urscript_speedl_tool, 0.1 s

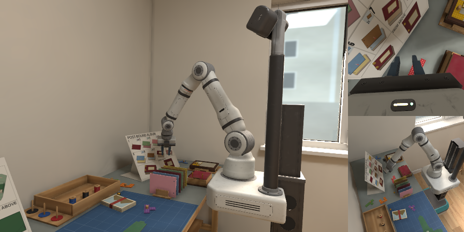R -44 318 1422, -4 90 44, 100 0 8, 31. Camera 1277, 0 6 100, 100 -3 0

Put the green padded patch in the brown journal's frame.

speedl(in_tool([-0.143, -0.178, -0.050, 0.32, 0.05, -0.65]), a=5)
rq_move(184)
